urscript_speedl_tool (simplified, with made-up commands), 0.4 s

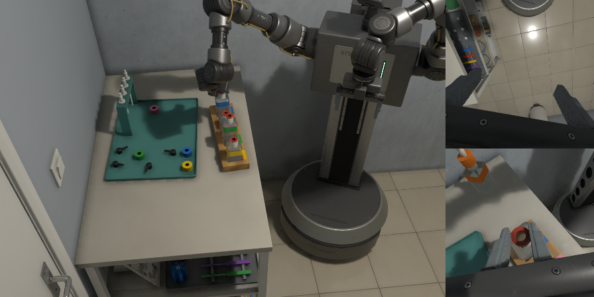R -46 1138 1478, 23 72 66, 95 0 -33, 27. L 386 958 1114, 0 100 0, 94 0 -35, 110. Base. Camera 1289, -3 71 71, 100 4 0

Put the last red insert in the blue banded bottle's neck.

right: speedl(in_tool([-0.013, 0.001, 0.011, 0.00, 0.00, 0.00]), a=5)
right: rq_move(255)
left: speedl(in_tool([0.000, 0.000, 0.000, 0.00, 0.00, 0.00]), a=5)
left: rq_move(0)
set_base([0.000, 0.000, 0.000])
